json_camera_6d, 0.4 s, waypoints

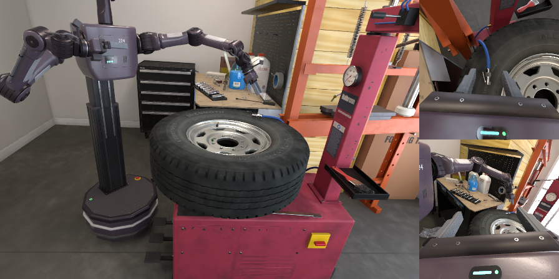R -388 -376 984, 67 -21 71, 73 0 -68, 110. L 289 -279 1374, 48 86 17, -37 37 -85, 52. Camera 1398, 6 -90 -43
{"right": {"position": [-0.388, -0.376, 0.984], "rotation": [-0.143, -0.977, -0.157, 0.731, 0.003, -0.683], "gripper": 0.110}, "left": {"position": [0.289, -0.279, 1.374], "rotation": [0.796, -0.343, -0.499, -0.371, 0.374, -0.850], "gripper": 0.052}}

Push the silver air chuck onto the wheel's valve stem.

{"right": {"position": [-0.394, -0.298, 1.022], "rotation": [-0.143, -0.977, -0.156, 0.731, 0.002, -0.683], "gripper": 0.110}, "left": {"position": [0.284, -0.201, 1.411], "rotation": [0.795, -0.345, -0.499, -0.372, 0.374, -0.850], "gripper": 0.052}}
